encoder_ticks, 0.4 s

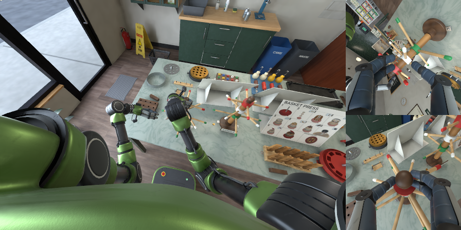R joints -45 10 122 -26 -78 140, 529 22 346, 64 -41 -66, -53 -85 1, 27, tips 0 -23 144, 12 23 146, -12 22 146. L joints 29 -5 120 45 -95 -130, 444 198 259, 11 -93 -35, 70 32 -63, 34, tips 0 26 145, 12 -25 147, -12 -25 147. Torso joints 729. Base. Camera 98 15 898, 49 10 -86, 20 -98 0
1531,2167,3440,1756,1156,3645,27,0,-23,144,12,23,146,-12,22,146,2381,1989,3411,2560,971,570,34,0,26,145,12,-25,147,-12,-25,147,729,0,0,2048

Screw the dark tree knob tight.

1481,2297,3246,1472,1030,3915,12,0,2,133,12,2,138,-12,1,138,2381,1987,3414,2560,971,570,34,0,26,145,12,-25,147,-12,-25,147,729,0,0,2048
